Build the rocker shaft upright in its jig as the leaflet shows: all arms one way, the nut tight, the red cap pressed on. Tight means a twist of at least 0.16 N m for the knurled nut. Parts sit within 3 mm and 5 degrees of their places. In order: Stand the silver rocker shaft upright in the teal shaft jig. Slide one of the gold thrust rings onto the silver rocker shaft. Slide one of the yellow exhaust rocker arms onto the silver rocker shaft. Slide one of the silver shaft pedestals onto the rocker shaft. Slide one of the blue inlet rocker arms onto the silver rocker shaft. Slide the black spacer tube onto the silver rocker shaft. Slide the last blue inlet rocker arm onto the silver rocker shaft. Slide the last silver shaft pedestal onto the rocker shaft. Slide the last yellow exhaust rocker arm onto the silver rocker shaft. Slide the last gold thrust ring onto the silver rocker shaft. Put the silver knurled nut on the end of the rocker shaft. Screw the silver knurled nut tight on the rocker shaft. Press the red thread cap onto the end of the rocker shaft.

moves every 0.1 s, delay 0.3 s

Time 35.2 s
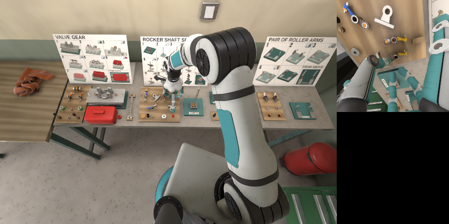C564 R507703376503600495596498528027t500479647i612464629m513517647r487517647l391465632e529565315

hold
R501510500500500499500
R501521500499501499500
R500524499
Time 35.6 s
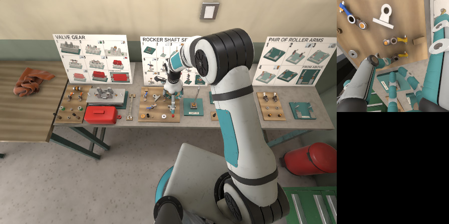C564 R507704377503600496596499528027t500479647i612464629m513517647r487517647l391465632e529565315

R500520499t500502500m499499500r501498500
R501511499t500506500m497496500r503496500
R501503499
Rt500506500m497496500r504496500
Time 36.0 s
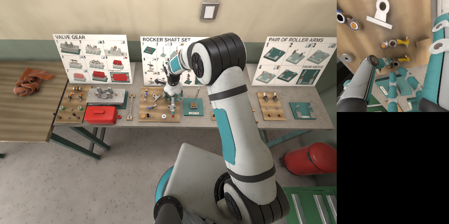C564 R507713377504600494596498527027t500479647i612464629m513517647r487517647l391465632e527572319

R500500499t500505500m496495500r504495500
R500500499t500502499m499498499r501498499
Rt500506496i498501502m497495497r502495497l498499498
Rt500510493i495502505m496493494r504493494l501500501
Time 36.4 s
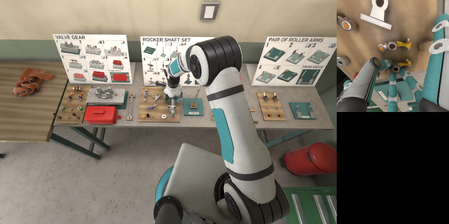C564 R507715377504600495596498527018t500484647i612464629m510514647r490514647l391465632e527573319

R501497499i494502505r504493495l505501504
R501486499t500510494i494502505m496492495l506502505
R501472499500499500500i494502505l506502505
R502458498500492501500i494502505m497491496r501494498l505502504
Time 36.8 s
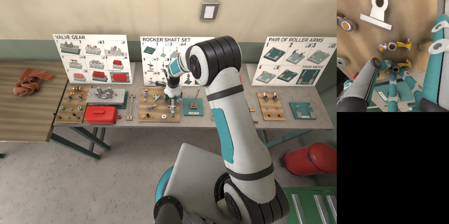C564 R507715377503600495596498527014t500485647i611464631m509513646r492512646l392465633e527573319

R504449497500485502500i494502504m498491496
R507444497500478503500i494502504r500494498
R509444497500472503500i493502504r500494497
R512445496500470503500t500510494i493502504
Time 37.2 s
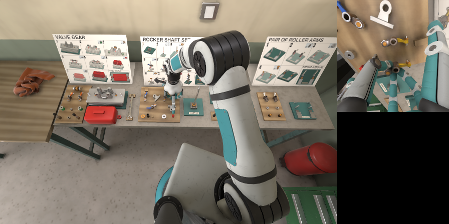C564 R507701376503600495594499535013t500486646i603467638m508513646r493512645l398467639e530562312

R515446495500470504500
R519447494501470504500i494502503m498490496r499494498l501500500
R524450492501470503500
R533458489502468503500
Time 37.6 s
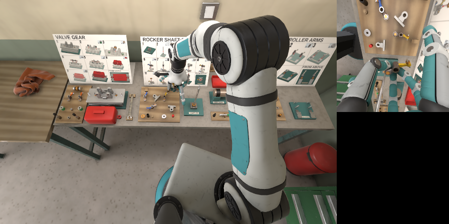C564 R512677375500600497571503571013t500486646i595469642m508513646r493511645l400467640e537548301

R541469488502466504500i497501501m499490495l504501502
R545483486502468503500l506502503
R544496486503472502500
R531506490502481501500m500490495r498495498l505502503
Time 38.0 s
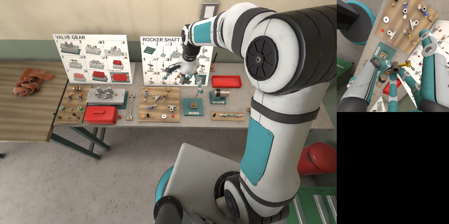C564 R522659373496600498535503593012t500486646i591471644m508512646r493511645l401468640e544539291

R517510495501490501500t500511494l505502503
R507507497500495500500
hold
hold
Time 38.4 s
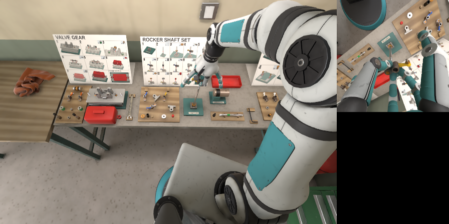C564 R539657368492600499494500600012t500485646i588472645m509512646r493511645l407470643e551536285

hold
hold
R500502500499498497500t500510495m500491497r496496500
R499505501498496494500t500508495m501493497r495497500
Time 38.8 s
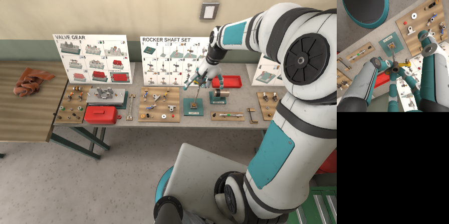C564 R540658367492600499491500600013t500485646i588472645m509512646r493511645l410471645e551536285

R499509501498497495500t501507497m501494498r495498501
R500512499i501499500m501495498l500500499
R501516498t501506497i502499499r496499500l499500499
R501521498501500501500i503499499m501496499r497499500l497499498
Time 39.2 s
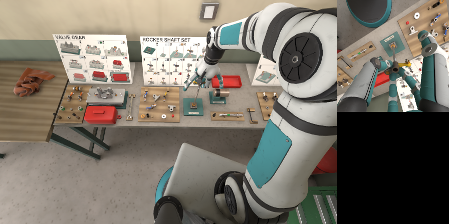C564 R540660368498600497487503599013t500485646i588472645m509512646r492511645l411471645e550537288

R501523498501500503500t501506497i504499498l495499498
R501524498501500506500t501505497i505498498m501497499l495498498
R502523498502500513500i505498497l495498498
R504521498504500519500i504499498r499498500l497499498
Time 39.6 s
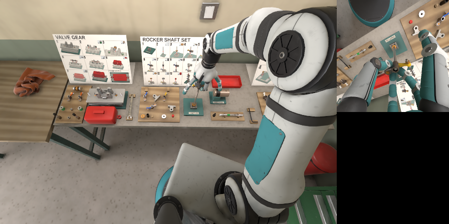C564 R540667368498600497487503599015t500485647i590471645m509512646r491512646l410471645e549539292

R505520498505500522500i503499498m500496498l497499498
R505520498505500522500m499496498
R503523499504500516500t500504498i502499499
R502527499503500510500l498500499
